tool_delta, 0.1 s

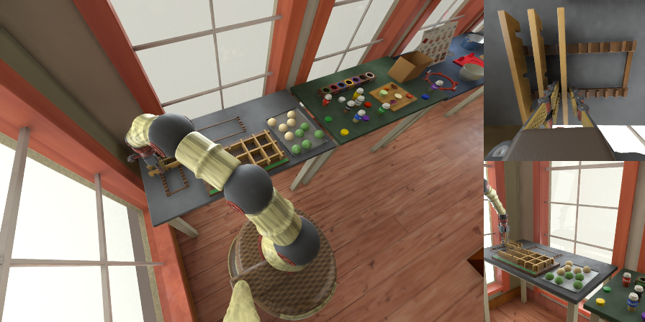R -440 887 461, 0 100 0, 47 0 -88, 22. Base. Camera 1726, 1 87 50, 100 -1 0

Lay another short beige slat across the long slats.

R500500500500500500478
